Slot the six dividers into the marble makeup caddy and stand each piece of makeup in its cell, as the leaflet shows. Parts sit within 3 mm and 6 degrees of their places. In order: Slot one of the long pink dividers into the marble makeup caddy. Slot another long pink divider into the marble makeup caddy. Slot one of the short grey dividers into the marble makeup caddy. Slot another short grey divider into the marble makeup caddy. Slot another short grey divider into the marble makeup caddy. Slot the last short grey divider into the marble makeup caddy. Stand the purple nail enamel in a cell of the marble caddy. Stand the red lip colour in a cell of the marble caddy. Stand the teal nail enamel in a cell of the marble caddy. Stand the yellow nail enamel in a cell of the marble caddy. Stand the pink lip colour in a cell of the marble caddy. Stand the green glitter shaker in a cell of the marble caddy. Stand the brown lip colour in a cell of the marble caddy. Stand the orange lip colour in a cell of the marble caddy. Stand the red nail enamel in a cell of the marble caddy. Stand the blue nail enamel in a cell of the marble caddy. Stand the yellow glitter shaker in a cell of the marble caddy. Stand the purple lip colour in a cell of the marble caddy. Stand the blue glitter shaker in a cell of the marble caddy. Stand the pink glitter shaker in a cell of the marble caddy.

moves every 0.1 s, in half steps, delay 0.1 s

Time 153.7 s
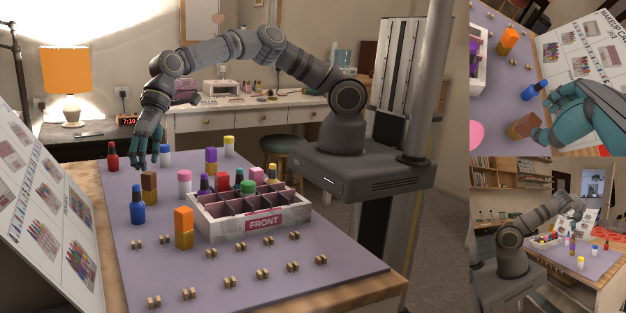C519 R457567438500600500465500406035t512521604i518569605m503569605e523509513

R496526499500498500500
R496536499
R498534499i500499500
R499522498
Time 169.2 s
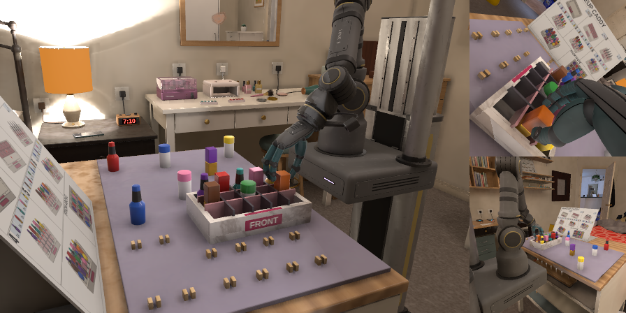C519 R529571433492600500409493459035t512521605i518569606m503569607e575476504

R495466503
R478448512500502500500e580500504
R456444522
R425458536499504498500
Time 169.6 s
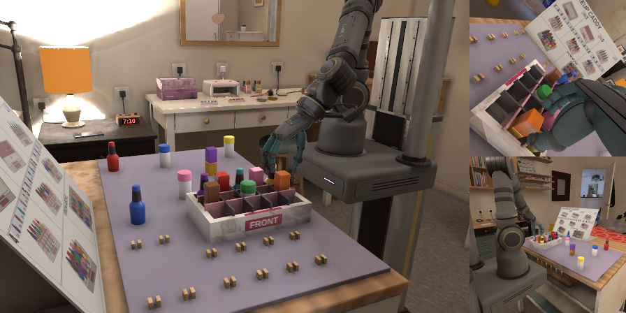C519 R528565434492600500409493460043t512512605i518567605m503567605e582476504

R399478549499504498500
R381494558499506498500
R376500562499508498500
R376500564499510498500
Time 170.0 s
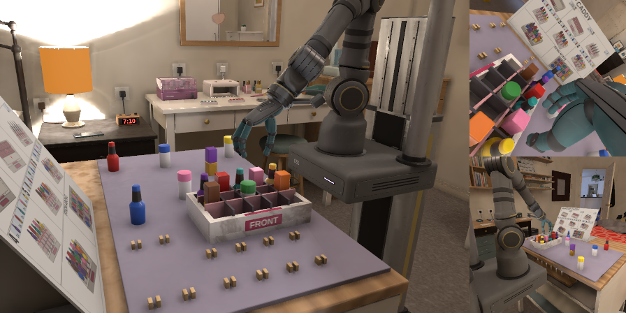C519 R511561442494600500408494462043t512512605i518567605m503567605e583476505

R376500564499510498500
R376500564499508498500
R376500564499508498500
R378500563499510498500
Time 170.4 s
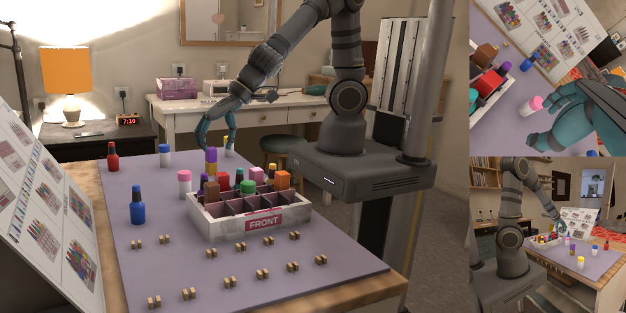C519 R490562453496600500406496467043t512512605i518567605m503567605e570477507

R378500561499510498500
R378500561499510498500
R378502561499508498500
R378502563499508498500e416544535
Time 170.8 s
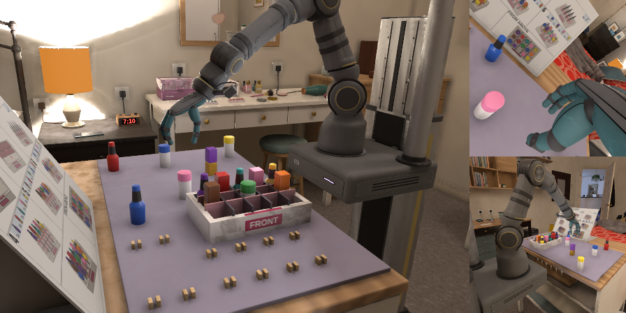C519 R469562463498600500404498472043t512512605i518567605m503567605e555480511

R378502563500508500500e417552537
R378500561498510501500
R378498561498510501500
R377498559499510498500
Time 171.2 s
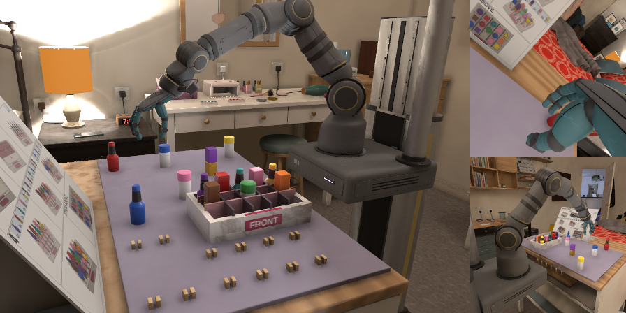C519 R448562474499600500403499477043t512512605i518567605m503567605e540489517

R379500559499508498500
R388506554
R405510548500504500500
R434518532
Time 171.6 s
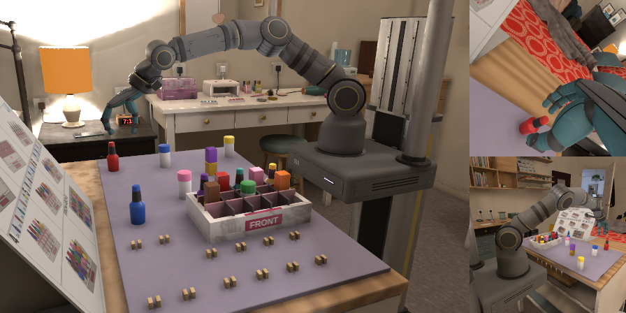C519 R428563484501600500402501482043t512512605i518567605m503567605e527503519

R460522519
R481518507
hold
hold
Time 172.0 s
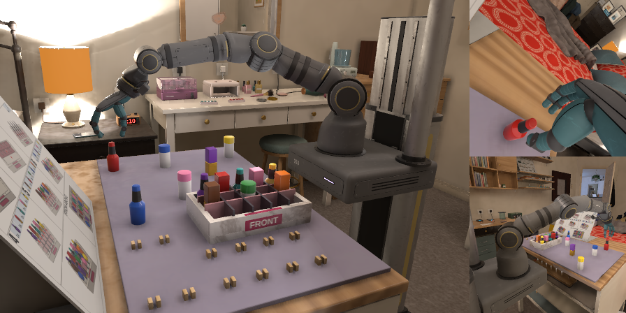C519 R421566488501600500402501482043t512512605i518567605m503567605e521513517

hold
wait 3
R502498499
hold
hold
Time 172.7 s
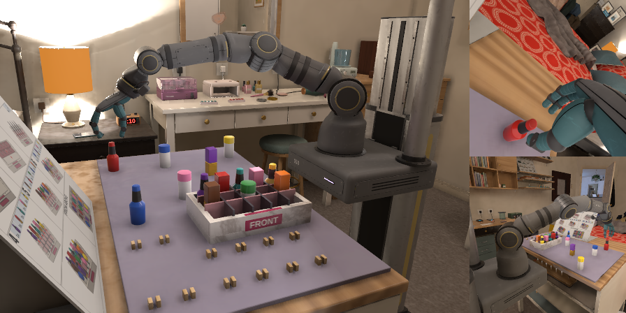C519 R421566488500600500402500482043t512512605i518567605m503567605e521513517

hold
R500514500t500503500i500497500m500497500
R500528500t500506500i500495500m500495500
R500536500m500495500
R500534500t500505500i500496500m500495500
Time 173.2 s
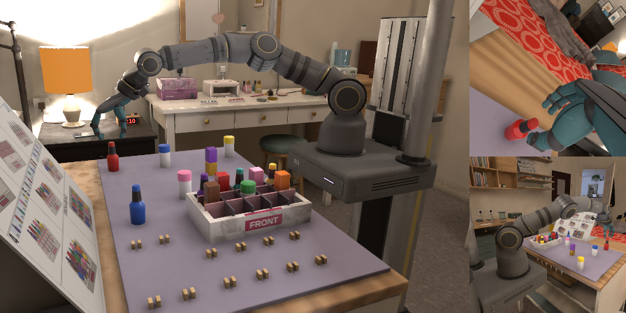C519 R421568488500600500402500482038t512514605i518565605m503565605e521514517

R500522500t500501500i500498500m500499500
Rt500504499i499498500m500499500
Rt500501500i500499500m500498500
Rt500502500i500499500m500499500
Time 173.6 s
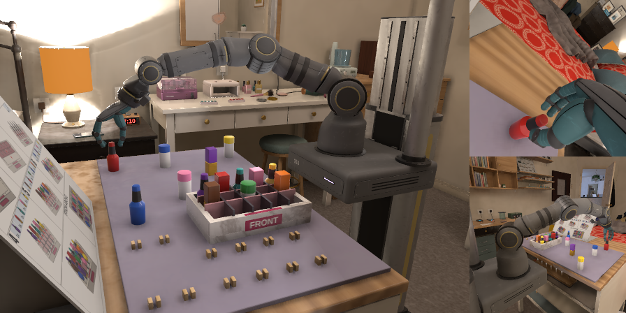C519 R421572488500600500402500482030t513519604i518561605m503561605e520515517

Rt501506499i500497500m500498500
Rt501504500i500498500m500498500
Rt500505500i501498500m500496499
Rt500505500i501496499m500496499
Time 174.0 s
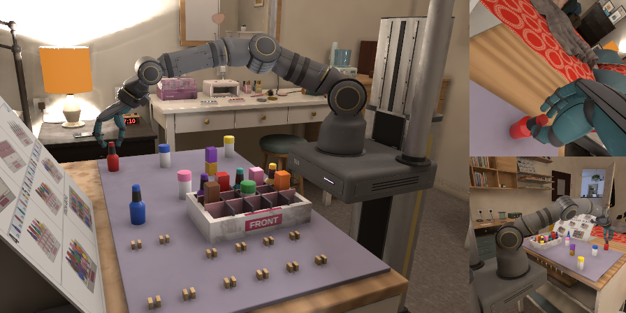C519 R421572488500600500402500482022t513524604i518559605m503558605e520515517

Rt500506499i501496499m500496498
Rt501506499i500496499m500496498
Rt501506499i500496499m500496498
Rt501505499i500496499m500496498
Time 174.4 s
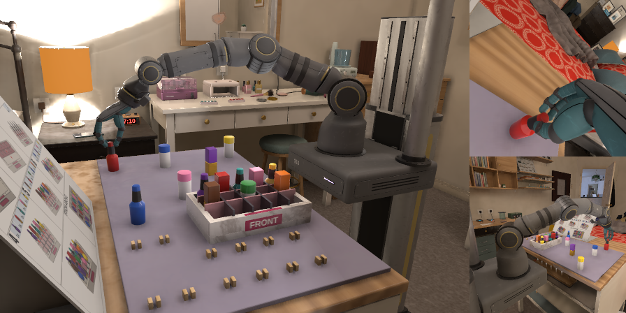C519 R421572488500600500402500482012t514530603i519554604m503553603e520515517

Rt500506499i500496499m500496498
Rt500507498i499496499m500496498
Rt499507498
Rt499507498
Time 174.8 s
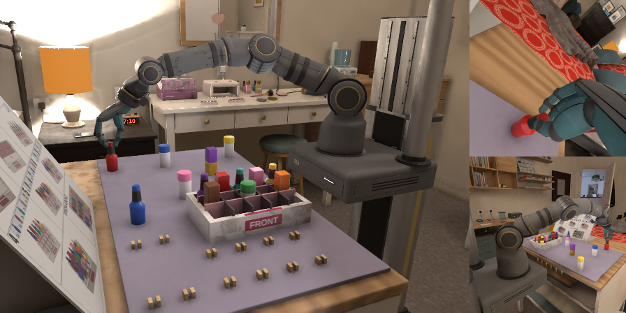C519 R421572488500600500402500482009t514531604i519553604m503552602e520515517

Rm501496498
hold
hold
R502484499
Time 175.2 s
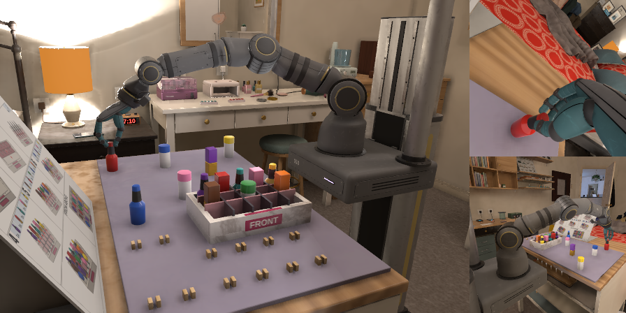C519 R421572488500600500402500482009t513531604i518553604m504552602e520515517

R505466497
R523446484500494500500
R539438467500486500500
R561442449500474500500
